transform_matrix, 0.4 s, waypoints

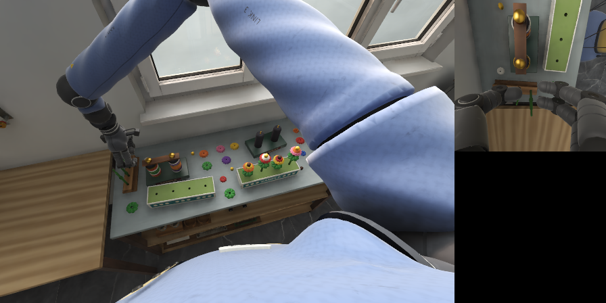R 656 260 975, -1 0 -100, -100 5 1, 25, tips 0 -25 158, 15 23 160, -15 23 160. Base. Head -15 55. Camera 128 -19 1653, 55 -15 -82, -26 -97 0
matrix: -0.047 -0.999 -0.007 0.656 -0.999 0.047 0.000 0.260 0.000 0.007 -1.000 0.975; gripper: 0.025; thumb: 0.000 -0.025 0.158; index: 0.015 0.023 0.160; middle: -0.015 0.023 0.160
base: 0.000 0.000 0.000
head: -0.262 0.960

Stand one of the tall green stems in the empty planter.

matrix: 0.436 -0.900 -0.002 0.645 -0.900 -0.436 0.009 0.333 -0.009 -0.002 -1.000 0.951; thumb: 0.000 -0.024 0.159
head: -0.260 0.959
